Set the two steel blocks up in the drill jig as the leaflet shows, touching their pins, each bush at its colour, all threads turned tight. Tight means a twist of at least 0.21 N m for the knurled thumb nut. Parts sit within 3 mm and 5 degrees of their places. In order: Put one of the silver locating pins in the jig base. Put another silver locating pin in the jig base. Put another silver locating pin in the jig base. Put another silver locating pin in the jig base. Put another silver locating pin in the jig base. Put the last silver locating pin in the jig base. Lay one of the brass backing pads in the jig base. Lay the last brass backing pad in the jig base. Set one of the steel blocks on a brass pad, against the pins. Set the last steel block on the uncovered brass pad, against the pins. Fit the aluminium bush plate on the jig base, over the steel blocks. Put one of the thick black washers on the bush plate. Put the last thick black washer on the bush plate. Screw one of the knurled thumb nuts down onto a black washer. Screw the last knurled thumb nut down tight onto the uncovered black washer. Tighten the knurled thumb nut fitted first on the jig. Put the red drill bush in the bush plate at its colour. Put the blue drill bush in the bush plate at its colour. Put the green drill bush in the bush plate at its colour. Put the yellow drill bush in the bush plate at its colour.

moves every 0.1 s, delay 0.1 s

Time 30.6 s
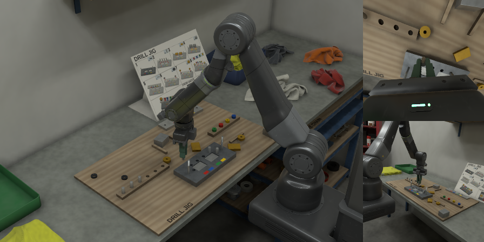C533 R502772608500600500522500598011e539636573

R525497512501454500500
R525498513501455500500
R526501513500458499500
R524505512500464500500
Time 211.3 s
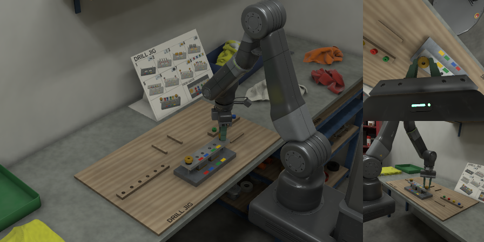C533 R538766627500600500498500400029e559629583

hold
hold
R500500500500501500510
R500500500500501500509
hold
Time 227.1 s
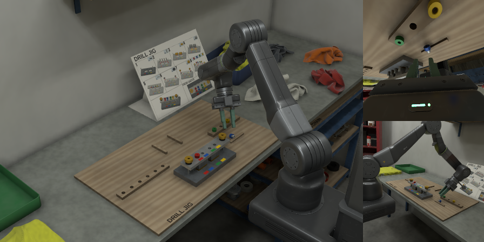C533 R548774654516578440597500526027e555661624

R508509501489482495500
R506509500492487496500
R504508500495492498500
hold
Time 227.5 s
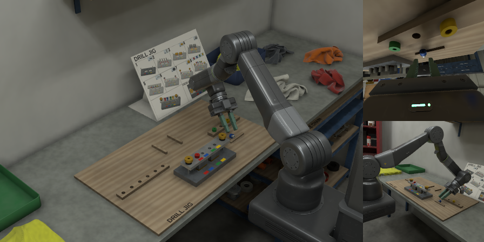C533 R551778654536566434588500548027e548673630

R501500499500499499500
hold
hold
R499507499501498501500
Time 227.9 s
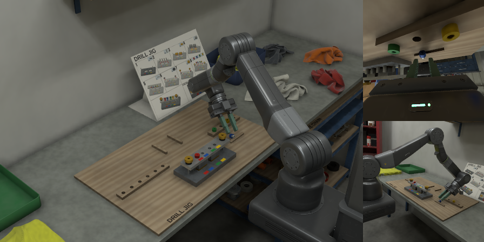C533 R551779655538565434587500550027e547675630

R499513498501496501500
R500513497
R500509499500499500473
R500504499
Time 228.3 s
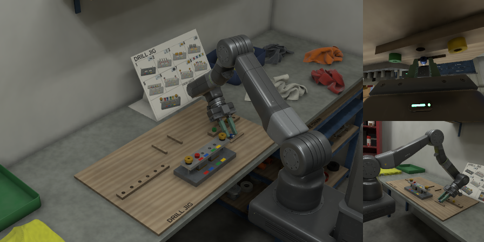C533 R551784654539566436585500553027e545677630

hold
hold
hold
hold
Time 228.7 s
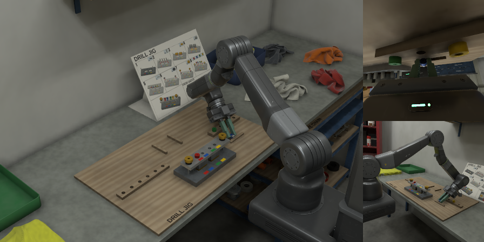C533 R551785654540566436585500553017e545678631

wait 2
R500498499
R500492499
R501486499
R501485499501500500500
R500488499502499501500
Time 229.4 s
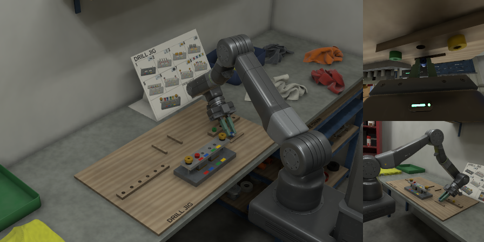C533 R551782654540566436585500553017e546676630

R500492500503496502500
R501494501505494503500
R500494501507492505500
R500494501510489507500
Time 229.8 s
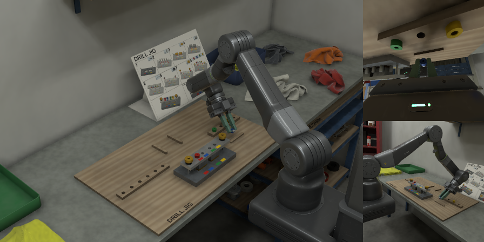C533 R551778655541571443581500558017e546669626

R501495503512486510500
R501495504513484512500
R500495505513483513500
R499495505512483514500
